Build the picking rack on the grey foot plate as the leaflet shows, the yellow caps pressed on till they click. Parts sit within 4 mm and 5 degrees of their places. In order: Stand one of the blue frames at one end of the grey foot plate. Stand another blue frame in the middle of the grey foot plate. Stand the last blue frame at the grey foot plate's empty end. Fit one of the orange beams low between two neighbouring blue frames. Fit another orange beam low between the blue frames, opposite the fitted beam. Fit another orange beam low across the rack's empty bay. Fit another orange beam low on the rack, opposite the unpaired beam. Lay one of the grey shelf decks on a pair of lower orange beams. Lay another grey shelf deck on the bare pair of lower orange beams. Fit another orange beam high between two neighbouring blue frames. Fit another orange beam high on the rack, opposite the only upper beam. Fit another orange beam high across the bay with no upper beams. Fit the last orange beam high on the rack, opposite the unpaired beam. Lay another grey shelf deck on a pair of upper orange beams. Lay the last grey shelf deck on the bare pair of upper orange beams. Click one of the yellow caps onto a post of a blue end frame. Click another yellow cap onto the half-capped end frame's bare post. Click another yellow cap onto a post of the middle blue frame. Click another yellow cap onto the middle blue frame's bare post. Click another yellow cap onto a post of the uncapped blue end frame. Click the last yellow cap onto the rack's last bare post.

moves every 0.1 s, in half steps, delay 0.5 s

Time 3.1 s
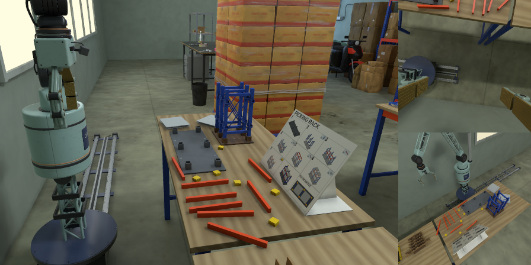C522 R399575466500600500521500402176e355422551

hold
B500496501
B500484505
B500469511
B500456515
B499448517
B498445518
B498448518
B498457515
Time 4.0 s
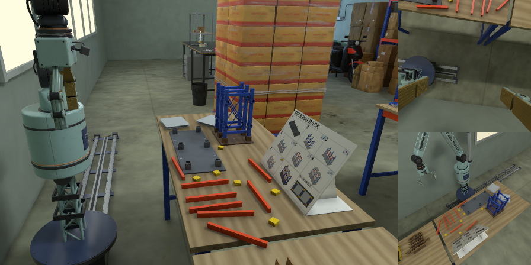C522 R401575463500600499522499402176e356422549

B498470510
B499485505
hold
hold
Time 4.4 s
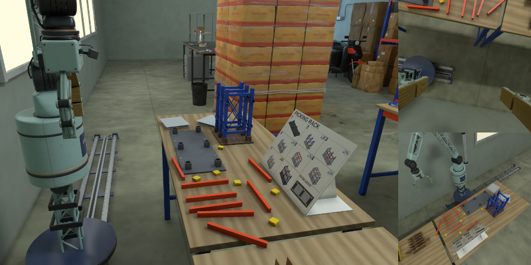C522 R413575446500600500527500404176e363422531

hold
hold
hold
R507500511500498500500
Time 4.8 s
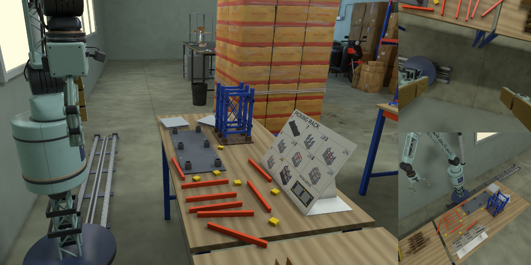C522 R420575437500600501530501404176e368422518

R518500525500494500500
R534500547500490500500
R548500564500486500500
R557502580500482500500
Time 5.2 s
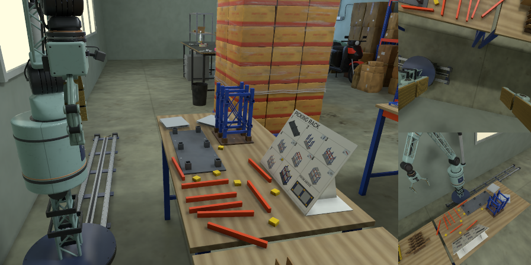C522 R419575438500600500529500404176e368422519

R562502589500480500500
R564502591502480500500
R566502593504480498500
R566504591504480498500
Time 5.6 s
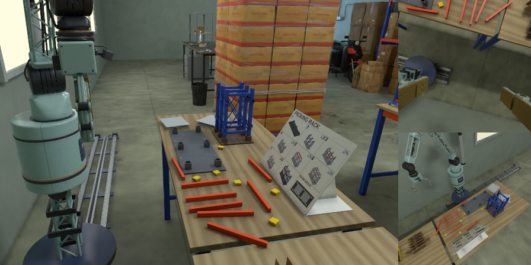C522 R424575445500600500534500406176e369421522

R566502593504480498500
R566502593504480498500
R566502591504480498500
R566504591504480498500
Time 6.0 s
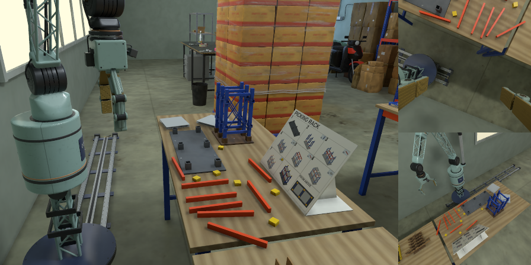C522 R438576463499600499548499412176e374419531

R568504593504478498500
R566504593504478498500
R566502591506480498500
R566502591506480498500
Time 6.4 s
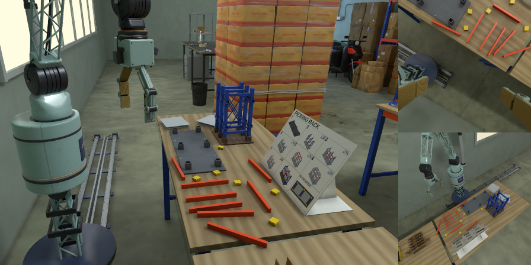C522 R451576483499600498560499420176e379418540

R568502591504480498500
R566504593504480496500
R566504593506480498500
R566504591506480498500
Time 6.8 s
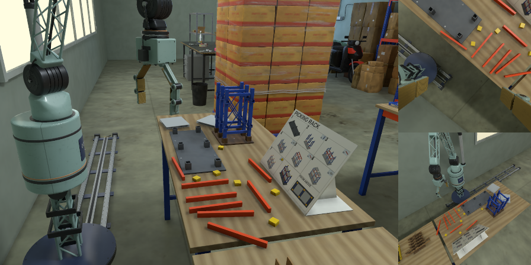C522 R465577503498600498572500431176e385418548

R568504593504480498500
R566504593504480498500
R568504593504480498500
R568504591504480498500
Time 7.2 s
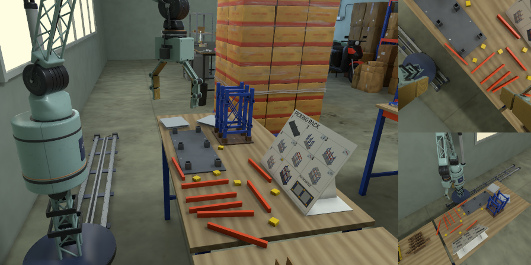C522 R479578522499600498581500442176e393420555

R566504591504480496500
R568504593504480496500
R568504593504480498500
R568504593504478498500
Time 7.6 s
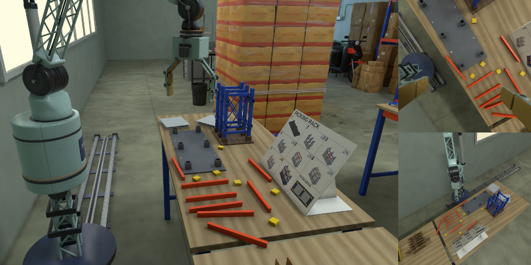C522 R493579542498600498589501455176e401423563

R568506591504478498500
R566504591504480498500
R568506591504480498500
R566506591504480498500
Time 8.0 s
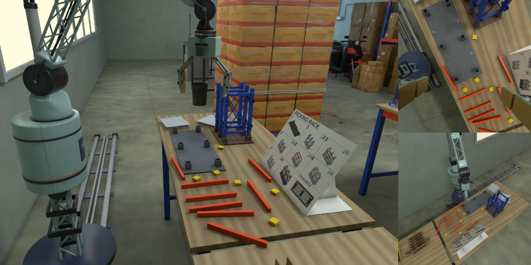C522 R507579561499600498595500469176e410427571

R566506593504480496500
R568506593504480496500
R568508591504480498500
R568510589504480498500
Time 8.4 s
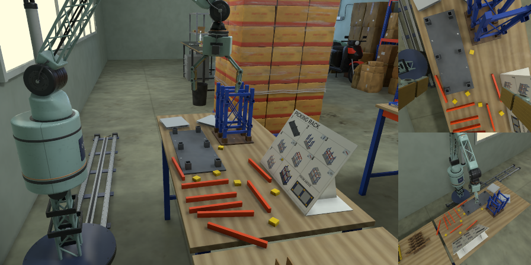C522 R521580581498600498599501484176e420433580

R563510587504480496500
R557508580502480496500
R550508570502484496500
R541508557504488496500
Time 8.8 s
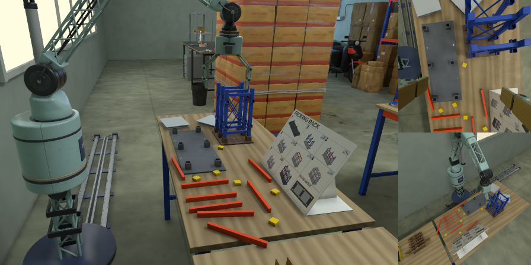C522 R535581601499600499600501499176e431441590

R530506542504490498500
R522504526502492498500
R515504517502496498500
R507502507
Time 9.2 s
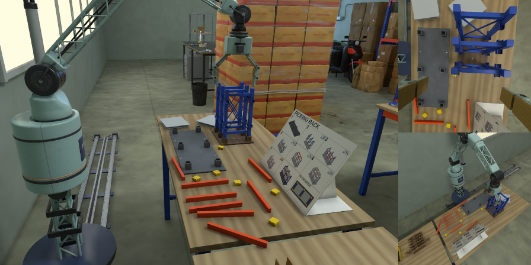C522 R547583618499600499599502514176e441451599

hold
R500500500
hold
hold
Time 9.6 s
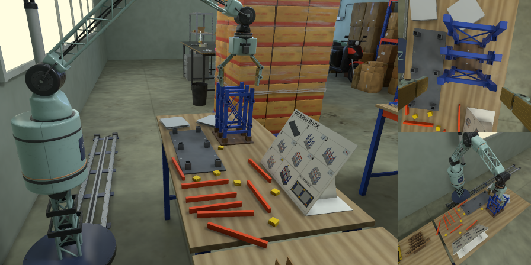C522 R553584627499600499598501520176e446457605

hold
R502512500
R504524502500498500500
R504532502
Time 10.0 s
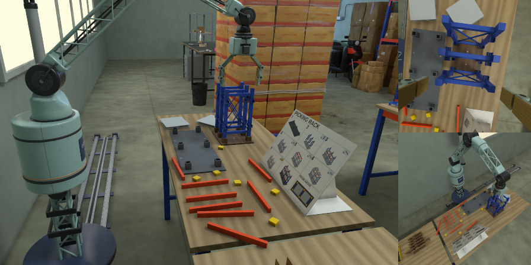C522 R554584627500600500598500520176e446457605

R500532502
R498532500
R500532500
R500524500
